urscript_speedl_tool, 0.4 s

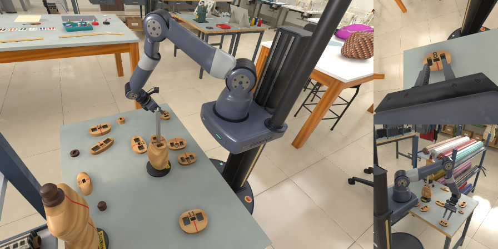R -96 653 881, 56 74 36, 54 0 -84, 33. Base. Camera 1448, 6 65 76, 100 -9 0

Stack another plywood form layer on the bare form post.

speedl(in_tool([-0.002, 0.003, 0.054, 0.00, 0.00, 0.00]), a=5)
rq_move(179)
set_base([0.000, 0.000, 0.000])
